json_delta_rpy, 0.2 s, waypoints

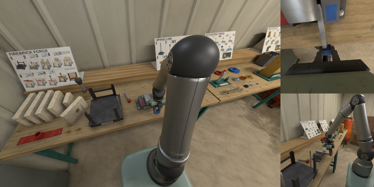R 341 -93 53, -20 0 -98, 0 -100 0, 26. Camera 9 129 655, 66 -18 -73, -27 -96 0

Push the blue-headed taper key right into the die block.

{"arm": {"position": {"x": 30.7, "y": -0.1, "z": 0.9}, "rotation": {"roll": -0.1, "pitch": -0.4, "yaw": -0.4}, "grip": 0.14}}
